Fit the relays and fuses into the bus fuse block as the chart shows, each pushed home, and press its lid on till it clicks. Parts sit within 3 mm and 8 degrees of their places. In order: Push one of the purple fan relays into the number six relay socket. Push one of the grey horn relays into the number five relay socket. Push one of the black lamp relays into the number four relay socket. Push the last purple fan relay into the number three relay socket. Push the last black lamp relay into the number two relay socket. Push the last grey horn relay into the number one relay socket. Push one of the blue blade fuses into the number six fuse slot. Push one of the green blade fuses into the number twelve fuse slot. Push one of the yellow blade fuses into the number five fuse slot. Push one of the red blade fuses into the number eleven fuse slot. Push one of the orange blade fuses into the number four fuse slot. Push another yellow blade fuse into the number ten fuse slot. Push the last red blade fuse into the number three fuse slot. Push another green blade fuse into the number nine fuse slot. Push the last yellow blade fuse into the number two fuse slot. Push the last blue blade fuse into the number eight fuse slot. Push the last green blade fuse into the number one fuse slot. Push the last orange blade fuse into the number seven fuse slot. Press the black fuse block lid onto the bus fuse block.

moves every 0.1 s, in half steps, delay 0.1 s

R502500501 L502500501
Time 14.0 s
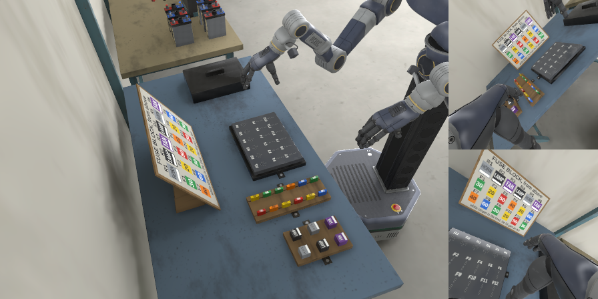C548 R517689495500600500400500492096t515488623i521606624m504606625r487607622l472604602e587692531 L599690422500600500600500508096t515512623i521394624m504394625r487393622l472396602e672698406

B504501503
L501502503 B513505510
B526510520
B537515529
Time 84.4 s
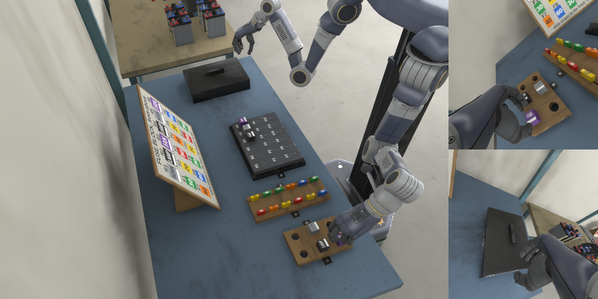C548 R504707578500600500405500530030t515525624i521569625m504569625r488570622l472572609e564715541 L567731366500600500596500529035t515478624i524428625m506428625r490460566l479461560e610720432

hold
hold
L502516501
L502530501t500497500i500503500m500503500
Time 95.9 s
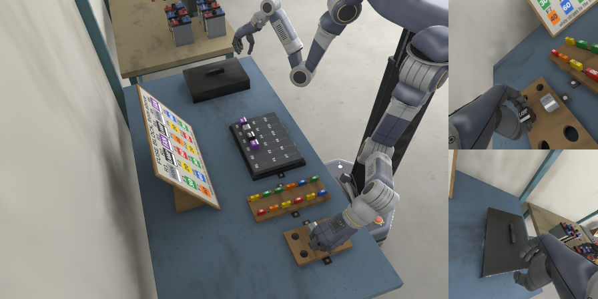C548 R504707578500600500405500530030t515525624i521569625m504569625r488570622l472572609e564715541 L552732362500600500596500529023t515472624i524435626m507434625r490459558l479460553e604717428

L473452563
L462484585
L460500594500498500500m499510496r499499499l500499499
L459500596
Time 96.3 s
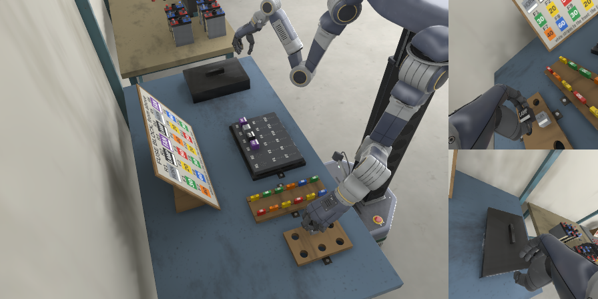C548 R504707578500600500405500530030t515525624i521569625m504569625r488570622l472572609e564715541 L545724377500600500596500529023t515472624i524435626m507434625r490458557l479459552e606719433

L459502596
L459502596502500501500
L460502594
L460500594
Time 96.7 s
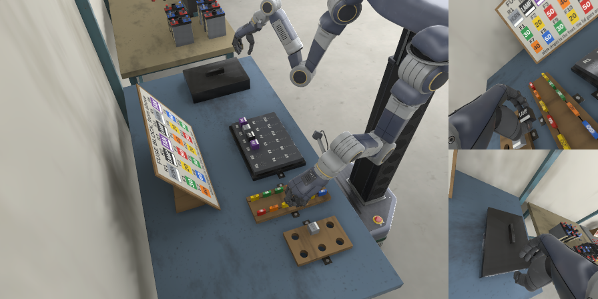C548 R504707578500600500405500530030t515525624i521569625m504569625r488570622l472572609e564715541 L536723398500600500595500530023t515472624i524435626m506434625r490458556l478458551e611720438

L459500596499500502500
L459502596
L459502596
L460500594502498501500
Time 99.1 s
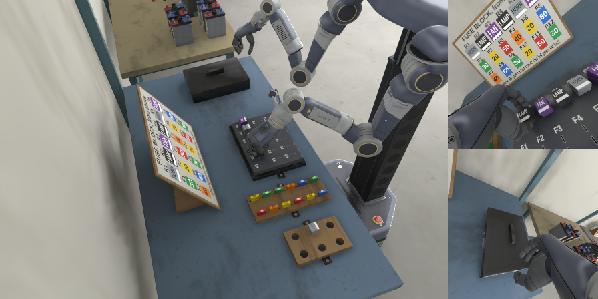C548 R504707578500600500405500530030t515525624i521569625m504569625r488570622l472572609e564715541 L511731452499600500595501532022t515472624i524435625m506435625r490457556l478458551e604718445

L502526499
L502528499
hold
L502520499
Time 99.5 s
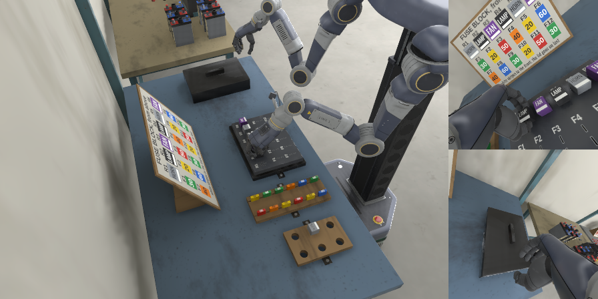C548 R505707578500600500405500530030t515525624i521569625m504569625r488570622l472572609e564715541 L511733452498600500595502532022t515473624i524436625m506435624r490457556l478458551e605719445

hold
hold
L502510499t502489498i499505499m500504499
L501502498t500501500i500501500m500501500
L500500500t500502500i500499500m500499500
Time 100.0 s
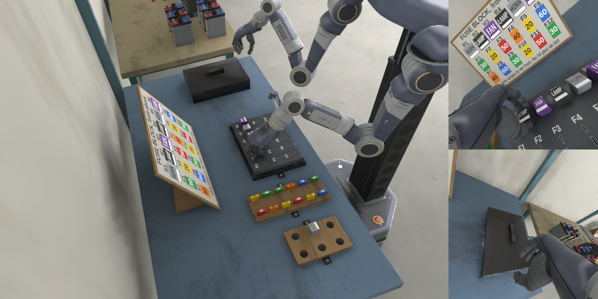C548 R504707578500600500405500530030t515525624i521569625m504569625r488570622l472572609e564715541 L511733452499600500595501532024t515474625i524435625m506435625r490457556l478458551e604719445

L502492499t500502500i500497500m500497500
L506470495t500502500i500496500m500496500
L508450486500500500500t500503500i500495500m500495500r500501502l500501501
L522460454i500496500r501503503l501503503
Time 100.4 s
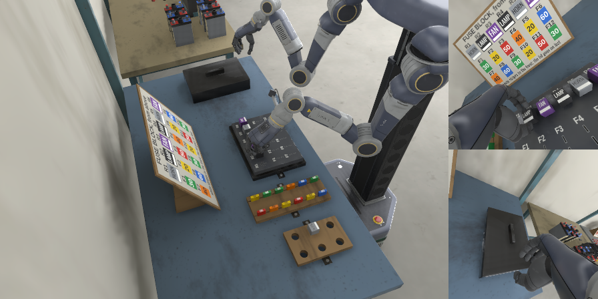C548 R504707578500600500405500530030t515525624i521569625m504569625r488570622l472572609e564715541 L512727451499600500595501532031t514477625i524431625m506431625r490457556l478459551e602718445

L538480422r500502506l501502505
L549494406r500501504
L550498402500502500500i499499500l500500502
L547502403r500500502l500500502
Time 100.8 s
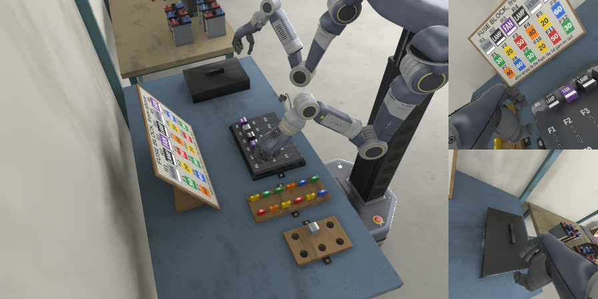C548 R504707578500600500405500530030t515525624i521569625m504569625r488570622l472572609e564715541 L521724432499600500595501531035t514479625i524429625m506428625r490459561l479461556e608720442

L547502403
L547502403r500500502
L549502404501502498500m500499500r500500502l501500502
L547502403r500500502
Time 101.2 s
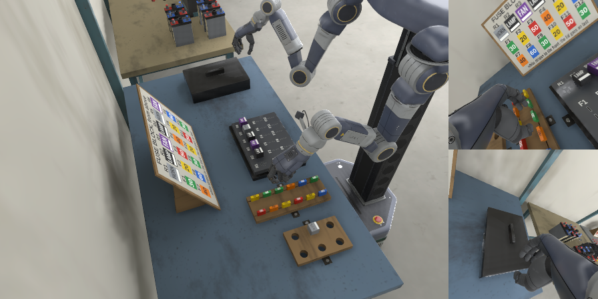C548 R504707578500600500405500530030t515525624i521569625m504569625r488570622l472572609e564715541 L531724410500600500595500530036t514479625i523428625m506428625r490460564l479461558e612720440

L547502403r500500502
L547502405l500500501
L547502405
L549510406
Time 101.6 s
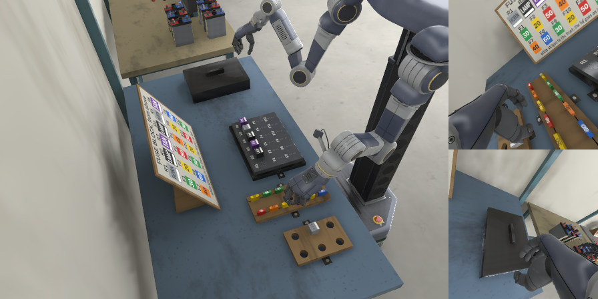C548 R504707578500600500405500530030t515525624i521569625m504569625r488570622l472572609e564715541 L541724389500600501595500530036t514479625i523428625m506428625r490460566l479461559e610720437

L544518413498502499500
L530532442
L514540473500500500500
L506530493
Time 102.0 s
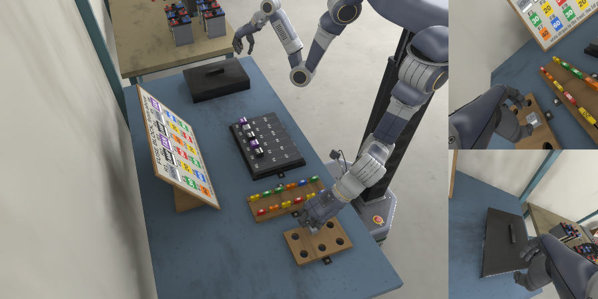C548 R504707578500600500405500530030t515525624i521569625m504569625r488570622l472572609e564715541 L548730376500600501596500529036t514479625i523428625m506428625r490460566l479461560e609720434

hold
hold
hold
hold
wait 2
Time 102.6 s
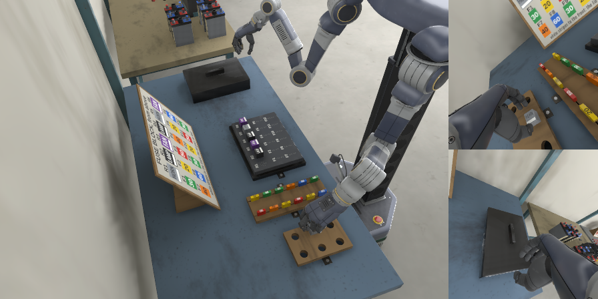C548 R504707578500600500405500530030t515525624i521569625m504569625r488570622l472572609e564715541 L548731376500600500596500529036t514479625i523428625m506428625r490460566l479461560e610720435

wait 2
L502516501
L502532501t501495500i500504500m500504500
L502534501t501494500i500505500
L502528501m500504500
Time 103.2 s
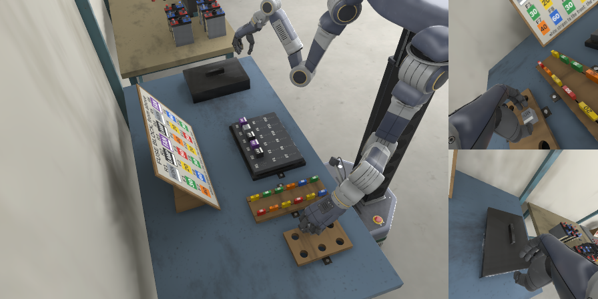C548 R504707578500600500405500530030t515525624i521569625m504569625r488570622l472572609e564715541 L548736376500600500596500529029t515475625i523431625m506430625r490460566l479461560e612720436

L502518501t500495500i500505500m500504500
Lt499500500i500505500m500504500
L502504501i501500500m500502500
Lt501491498i500503499m500502499l500500499
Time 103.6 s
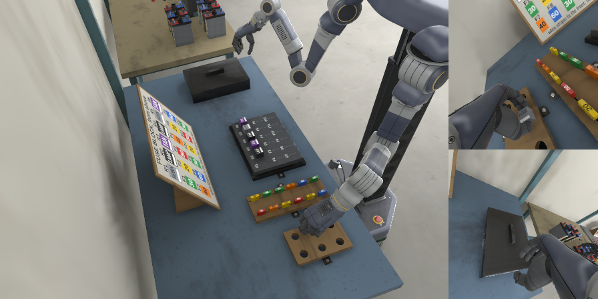C548 R504707578500600500405500530030t515525624i521569625m504569625r488570622l472572609e564715541 L548738376500600500596500529026t515475625i524434626m506434625r490460566l479461560e613721437

Lt502481495i499506498m500505498r500500497l501500497
Lt503476493i498510497m500508497
Lt502478493m500509497r500500497l501499497
Li499512496m499510496r500500497l501500497
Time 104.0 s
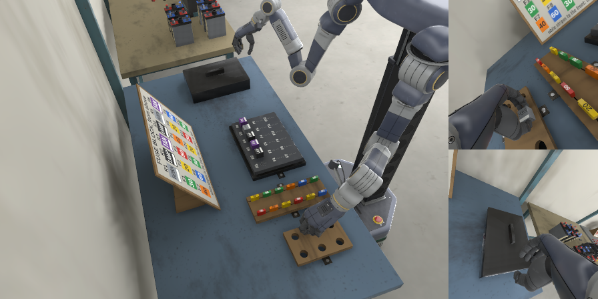C548 R504707578500600500405500530030t515525624i521569625m504569625r488570622l472572609e564715541 L548738376500600500596500529023t515471624i523434625m507433625r490460563l479461556e613721437

L500498500l500500498
L500482500i499511497r500500497l500500498
L499458502
L495438515t503479493r500499497l500499498
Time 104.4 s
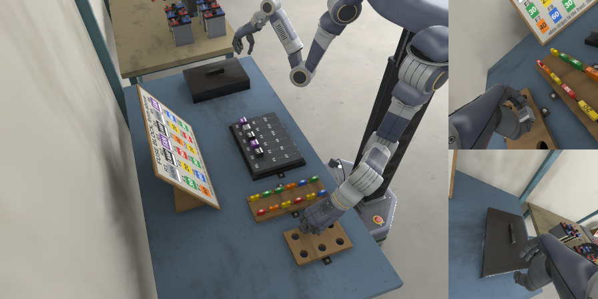C548 R504707578500600500405500530030t515525624i521569625m504569625r488570622l472572609e564715541 L548734376500600500596500529023t515471624i524434625m506434625r490460559l479461554e611720436

L487430531
L472452559500498500500
L460482580i498512497r500499498l500499499
L456498591
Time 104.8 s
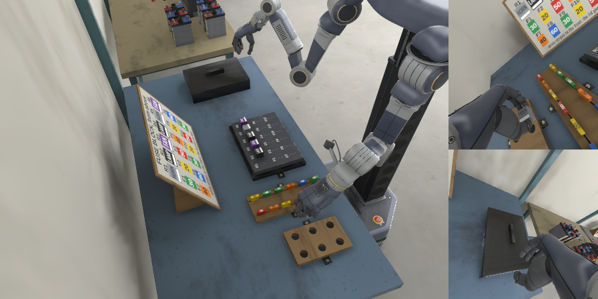C548 R504707578500600500405500530030t515525624i521569625m504569625r488570622l472572609e564715541 L542724388500600500595500530023t515471624i524434625m506434625r490459557l479460552e609720436

L456502593499500502500
L456502591r499499499l500499499
L456502591
L454502591
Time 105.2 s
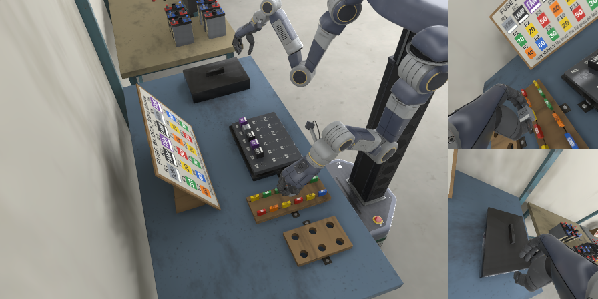C548 R504707578500600500405500530030t515525624i521569625m504569625r488570622l472572609e564715541 L532724408500600500595501530023t515471624i523434626m506434625r490458556l478458551e612720440

L454502591
L456500591
L456500591
L457502589501498502500
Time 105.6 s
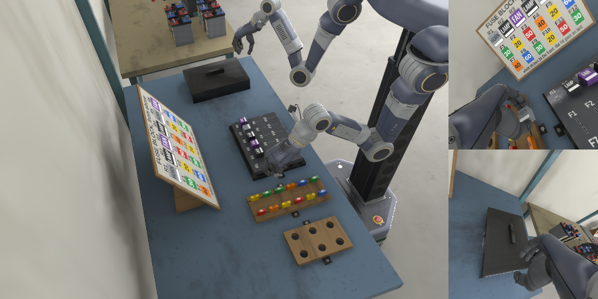C548 R504707578500600500405500530030t515525624i521569625m504569625r488570622l472572609e564715541 L521724428500600500595501530023t515471624i523434626m506434625r490457556l478458551e608720441

L460506584
L472520559
L487532531
L497524512
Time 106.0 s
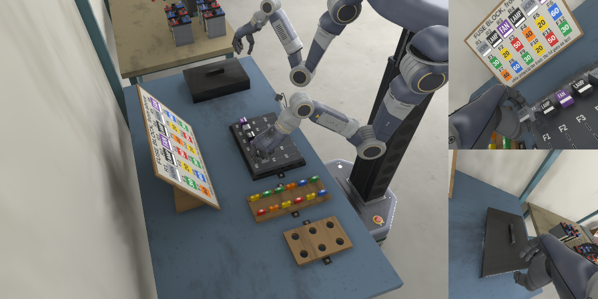C548 R504707578500600500405500530030t515525624i521569625m504569625r488570622l472572609e564715541 L515727442499600500595501531023t515471624i523434626m506434625r490457556l478458551e605719443

hold
L502502499
hold
hold
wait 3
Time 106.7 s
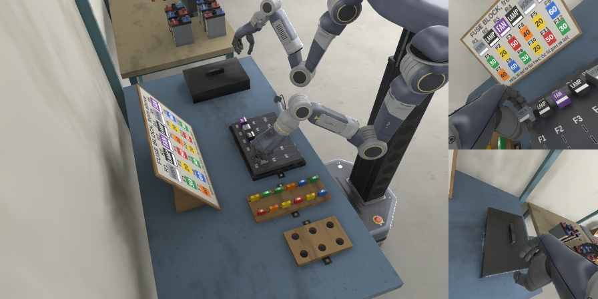C548 R504707578500600500405500530030t515525624i521569625m504569625r488570622l472572609e564715541 L514728442499600500595501531023t515471624i523434626m506434625r490457556l478458551e606719443

hold
L504504499500504500500
L504508499500506500500
L502510499
L502510501
L502512501
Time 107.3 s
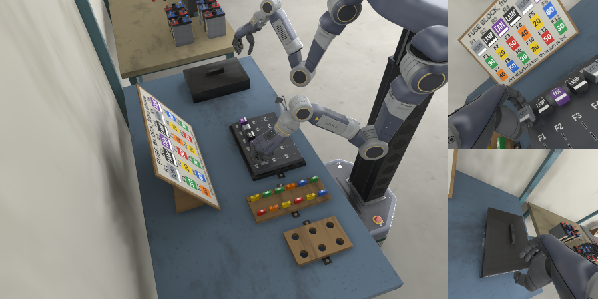C548 R504707578500600500405500530030t515525624i521569625m504569625r488570622l472572609e564715541 L515730442499600500596501529023t515471624i523434626m506434625r490457556l478458551e607720442

L502512501
hold
hold
L502516499
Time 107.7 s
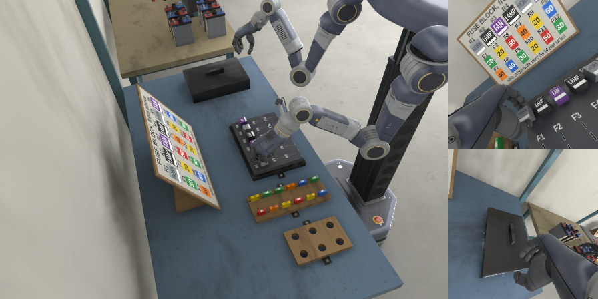C548 R504707578500600500405500530030t515525624i521569625m504569625r488570622l472572609e564715541 L515731442498600500596502529023t515471624i523434626m506434625r490457556l478458551e608720442

L502524499502500499500
L502526499
L503528497t501479494i499512496m500509498
L505528497
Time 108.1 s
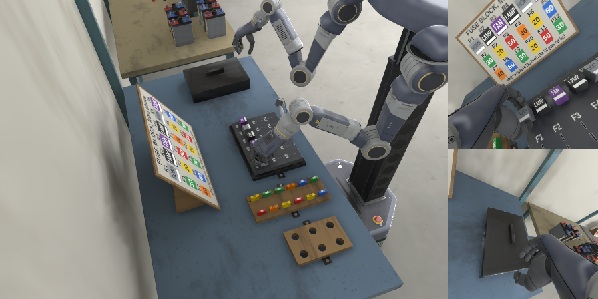C548 R505707578500600500405500530030t515525624i521569625m504569625r488570622l472572609e564715541 L515733442498600501596502529022t515472624i523434626m506434624r490457556l478458551e609720442

hold
hold
L502510499t501489498i499506499m500504499
L502504499t500501500i500501500m500501500
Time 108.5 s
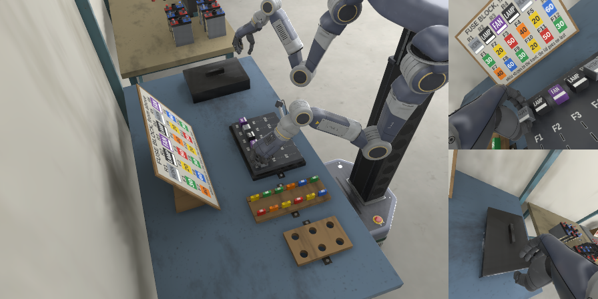C548 R505707578500600500405500530030t515525624i521569625m504569625r488570622l472572609e564715541 L515733442498600501596502529023t515472624i524434625m506434625r490457556l478458551e609720442

L502500499t500502500i500499500m500499500
L502492501t500502500i500497500m500497500
L504470501t500503500i500496500m500496500
L504448499499502502500t500495500i500501500m501500500r500502510l501503509
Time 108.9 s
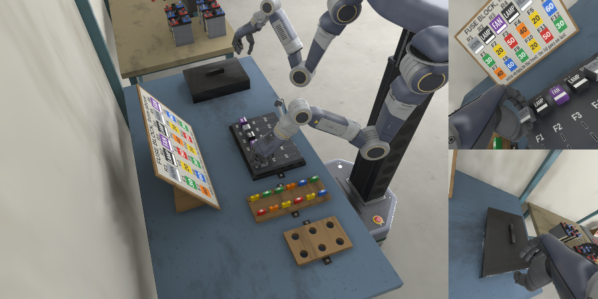C548 R504707578500600500405500530030t515525624i521569625m504569625r488570622l472572609e564715541 L515730442499600501596501529029t515475625i524431625m506431625r490457556l478458551e607720442

L510450495499508502500t500491498i499505499m500504499l501503508
L515466490500516500500t501483496i499509498m500508498r500501505l501501504
L521480485500526500500t500498500i500504500m500504500r500500503l500500502
L526492483500534500500t500502501i500499501m500499501
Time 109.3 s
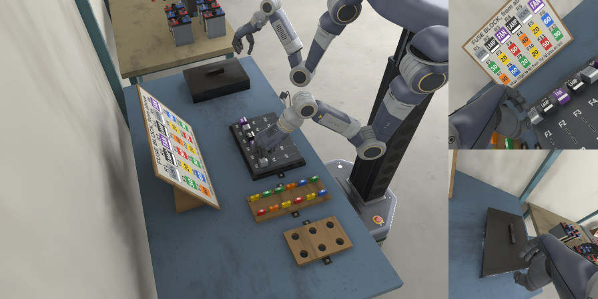C548 R504707578500600500405500530030t515525624i521569625m504569625r488570622l472572609e564715541 L517722440498600501599501517011t516463622i523438624m506437624r490459564l479461558e605719442

L526500483500536500500t500496499i500502500m500502500r501500500l501500500
L526502483500538500500t500501500i500501500m500501500r500500501l500500501
L528502483500538500500t500494498i500504499m500504499r500500498l500500499
L526500483498538499500t499506502i500499501m500500501r500500501l500500501
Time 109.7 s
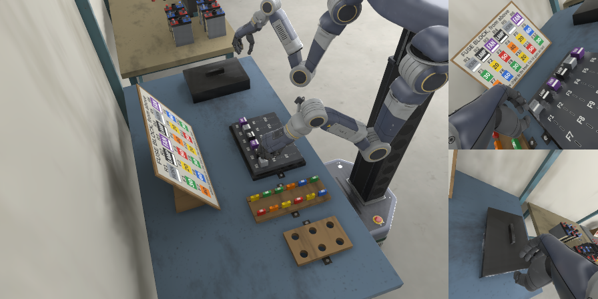C548 R504707578500600500405500530030t515525624i521569625m504569625r488570622l472572609e564715541 L523721436499600501599501489011t515464623i523439625m506438624r490460565l478461559e607720440

L526500483498538499500
L526502483500536500500
L526502483500536500500
L526502483501538498500e487496496
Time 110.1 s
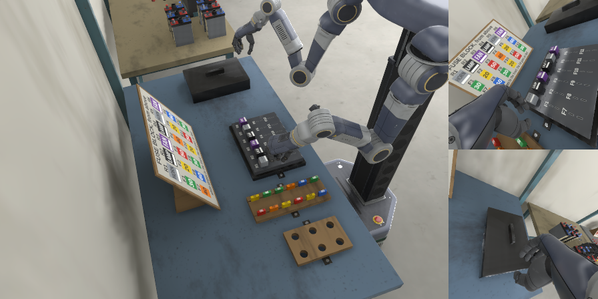C548 R504707578500600500405500530030t515525624i521569625m504569625r488570622l472572609e564715541 L528721432499600501592501461016t515469624i523437626m506437625r490460566l479461560e607719438

L526502483501538498500
L525502485500538500500
L528502483500536500500
L528502483500536500500
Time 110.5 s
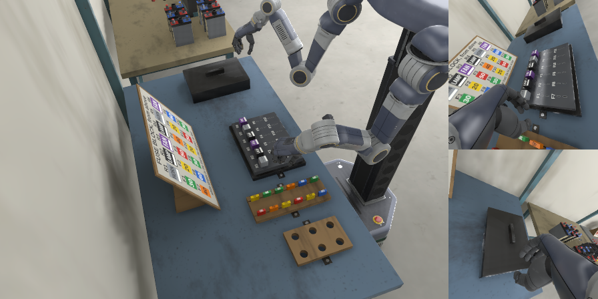C548 R504707578500600500405500530030t515525624i521569625m504569625r488570622l472572609e564715541 L534721429500600501577501437017t515469624i523437626m506437625r490460566l479461560e604718436

L526500483498538499500
L525500485498538499500e487494473
L523502486500534500500e507496448
L521504485500532500500e520494431
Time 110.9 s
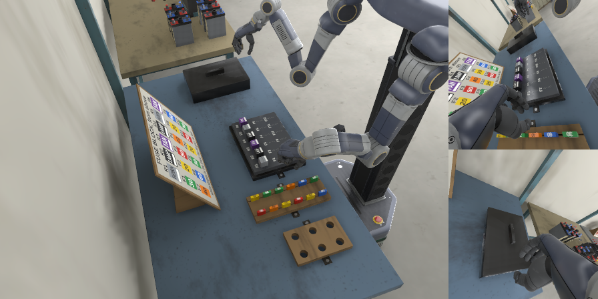C548 R504707578500600500405500530030t515525624i521569625m504569625r488570622l472572609e564715541 L539721425499600500557501418017t515469624i523437626m506437625r490460566l479461560e603717429

L524506484501532498500e523490428
L525510485501534498500e524486432
L525520485500530500500e525490451
L523530486500522500500e524496476
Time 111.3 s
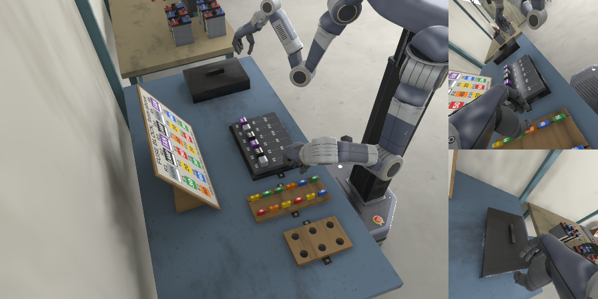C548 R504707578500600500405500530030t515525624i521569625m504569625r488570622l472572609e564715541 L544723422500600500535500406017t515469624i523437626m506437625r490460566l479461560e609715416

L519538491500514500500e525502493
L512546493e527506502
L507538496e522504502
L502518499
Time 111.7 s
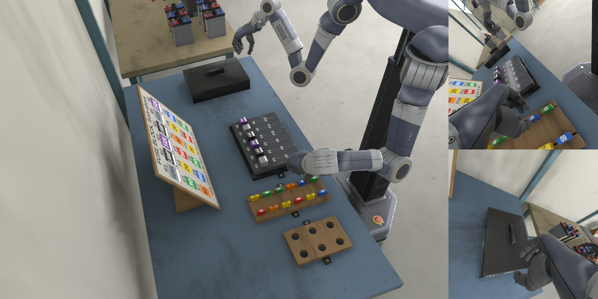C548 R504707578500600500405500530030t515525624i521569625m504569625r488570622l472572609e564715541 L547732420500600500529500404017t515469624i523437626m506437625r490460566l479461560e614716415

hold
L502502501
hold
L502510501
L502526501t500498500i500502500m500501500
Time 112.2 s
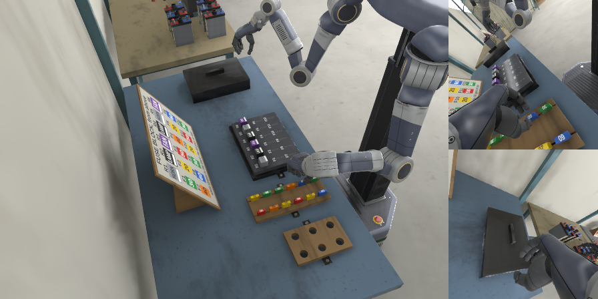C548 R504707578500600500405500530030t515525624i521569625m504569625r488570622l472572609e564715541 L547733420500600500529500404017t515469624i523437626m506437625r490460566l479461560e614716415

L502534501t500494500i500506500m500505500
L502530499i500506500
L502522499t500495500i500507500m500505500
Lt500495500i500507500m500505500
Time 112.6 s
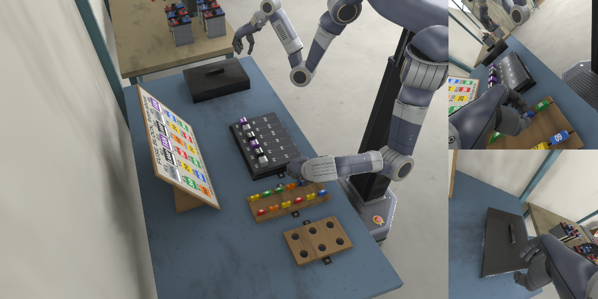C548 R504707578500600500405500530030t515525624i521569625m504569625r488570622l472572609e564715541 L547739420500600500529500404007t515464625i524442626m506442625r490460566l479461560e616717418

L502504501t501495498i500504498m500502499
L502504501t502487495i498507496m499505497r500500497l500500498
Lt503479491i497510494m499508495l501500497
Lt503479491i497511495m499509495r500500497
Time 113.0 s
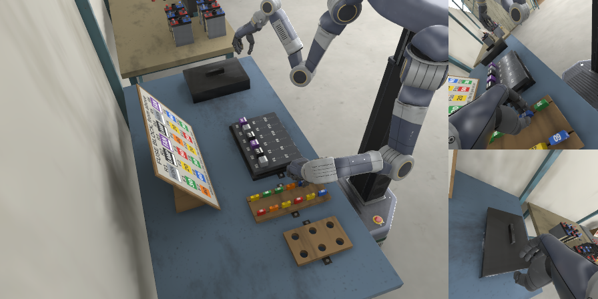C548 R504707578500600500405500530030t515525624i521569625m504569625r488570622l472572609e564715541 L547739420500600500529500404005t515463624i524444626m506443625r490460564l479461558e616717418

Lr500500497l501499497
Li498512496r500500497
Lr500500497l500500498
Lr500500497l500500498
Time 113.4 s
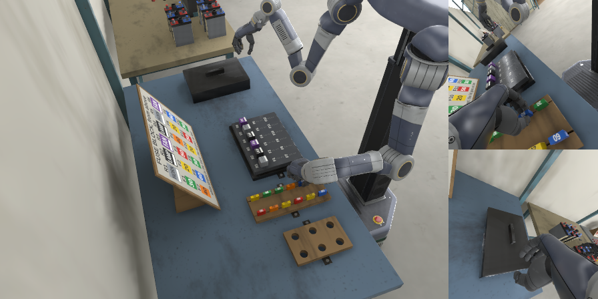C548 R504707578500600500405500530030t515525624i521569625m504569625r488570622l472572609e564715541 L547740420500600500529500404004t515462624i523444626m506443625r490460561l479460555e616717418

L502496501
L502476501t502480493i498512495m500509496r500499497l500499498
L502452501
L498424506e484480454
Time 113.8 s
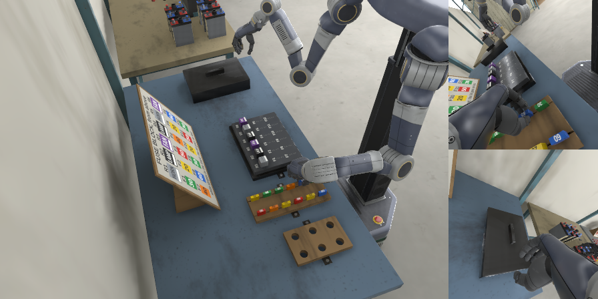C548 R504707578500600500405500530030t515525624i521569625m504569625r488570622l472572609e564715541 L547736420500600500529500404004t515462624i524444626m506443625r490459558l479460553e615716416

L492414519t503480492r499499499l500499499e484468433
L481440551e484470441
L469474583502500501500e480476463
L464492600r500499499e470486487
